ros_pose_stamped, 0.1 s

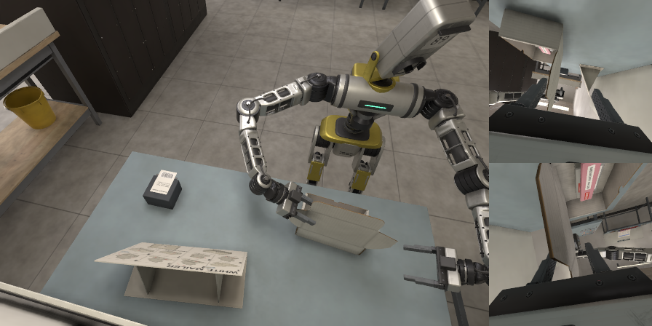R 517 -155 210, 7 90 -43, -100 8 0, 55. L 592 151 176, -8 -90 -42, 100 -9 0, 86. Base. Camera 956 -266 1008, -59 -17 -79, -26 97 -1
right_pose: {position: {x: 0.5171, y: -0.1547, z: 0.2099}, orientation: {x: -0.571, y: 0.622, z: 0.363, w: 0.394}}
right_gripper: {position: 0.0546}
left_pose: {position: {x: 0.5919, y: 0.1506, z: 0.1763}, orientation: {x: 0.623, y: 0.567, z: -0.396, w: 0.365}}
left_gripper: {position: 0.0857}
base: {forward: 0.0000, left: 0.0000, turn_left: 0.000}

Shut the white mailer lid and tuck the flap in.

right_pose: {position: {x: 0.5172, y: -0.1541, z: 0.2105}, orientation: {x: -0.571, y: 0.622, z: 0.363, w: 0.394}}
left_pose: {position: {x: 0.5921, y: 0.1511, z: 0.1760}, orientation: {x: 0.623, y: 0.569, z: -0.394, w: 0.363}}
